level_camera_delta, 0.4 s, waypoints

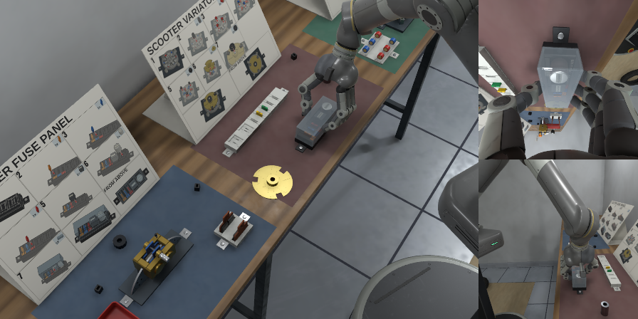R 221 1198 1030, -27 89 -37, 81 0 -59, 51, tips 0 -38 176, 30 36 178, 0 36 178, -30 36 178. Camera 1253, 0 81 59, 100 0 0

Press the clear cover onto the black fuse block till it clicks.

R499477499501500500521t500486500i500513500m500513500r500513500
